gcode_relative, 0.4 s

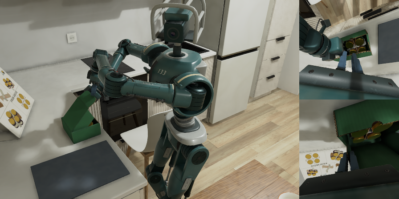R 490 -246 117, 80 23 -56, -27 96 1, 8. L 410 -187 218, 26 -10 -96, 31 95 -1, 16. Base. Camera 474 1030 839, -25 -83 -49, -96 29 0

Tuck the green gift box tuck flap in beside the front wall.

T1 G91 G1 X-0.1 Y-0.5 Z-0.1 A0.2 B0.2 C0.3 S61.6
T2 G91 G1 X0.0 Y0.0 Z0.0 A0.0 B0.0 C0.0 S16.1
